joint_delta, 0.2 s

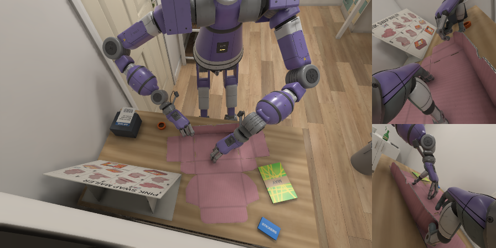R joints 28 72 -53 120 -5 -12 59, 379 -190 45, 28 22 -94, 73 59 35, 22, tips 17 21 107, 17 73 108, 6 44 74, -10 40 66. L joints 65 25 -69 87 60 -50 -18, 470 -29 16, 2 -1 -100, -36 93 -2, 96, tips 15 12 123, 21 -102 125, 4 -106 125, -13 -107 122. Torso joints 477. Base. Camera 813 -128 828, -53 -8 -84, 1 99 -10

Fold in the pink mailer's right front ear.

R724512289469635550399499t500500500i499500500m500500500r500500500 L505487486473498475501490t500501500i500496498m501515503r500500500 T499 B500500500
